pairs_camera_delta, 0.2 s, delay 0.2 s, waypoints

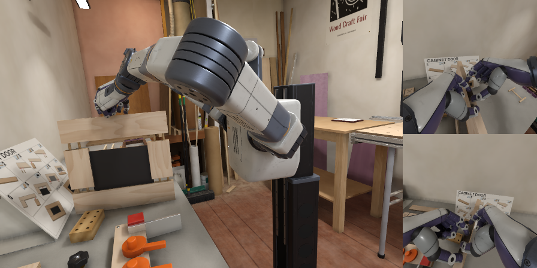R -321 -84 711, 14 93 -35, -99 10 -14, 30, tips 15 16 124, 15 78 125, 6 44 74, -10 41 65, -22 39 60. L -293 -77 708, -7 52 85, 98 -10 14, 24, tips 16 -19 124, 15 -73 125, 6 -43 74, -10 -40 66, -22 -39 60. Base. Camera 386, -8 -98 -18

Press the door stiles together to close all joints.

R: position x=+0 y=+11 z=+2 rotation rx=-6.6 ry=+0.7 rz=-1.0 grip=-1 thumb thumb_x=+0 thumb_y=+0 thumb_z=-1 index index_x=+0 index_y=+1 index_z=+0 middle middle_x=+1 middle_y=+0 middle_z=-1 ring ring_x=+0 ring_y=+0 ring_z=-1 little little_x=+0 little_y=+0 little_z=+0 | L: position x=-1 y=+6 z=+1 rotation rx=-0.4 ry=+0.0 rz=+0.1 grip=+1 thumb thumb_x=-2 thumb_y=+0 thumb_z=+0 index index_x=+0 index_y=-1 index_z=+1 middle middle_x=+0 middle_y=+0 middle_z=+0 ring ring_x=-1 ring_y=+0 ring_z=+0 little little_x=+0 little_y=+0 little_z=-1 | base forward=+0 left=+0 turn_left=+0.0
